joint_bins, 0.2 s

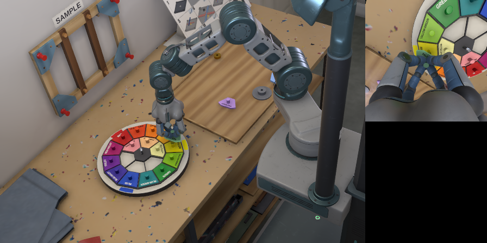R joints 39 -80 29 99 0 52 46, 495 163 93, 0 0 -100, 100 -9 0, 9, tips 0 -14 156, 14 0 156, 0 14 156, -14 0 156. Torso joints 578. Base. Camera -376 1017 1388, 48 -50 -72, -80 -58 -13

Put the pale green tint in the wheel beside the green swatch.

113 135 137 113 128 134 70 0 128 128 128 128 128 128 128 128 128 128 128 128 128 128 128 128
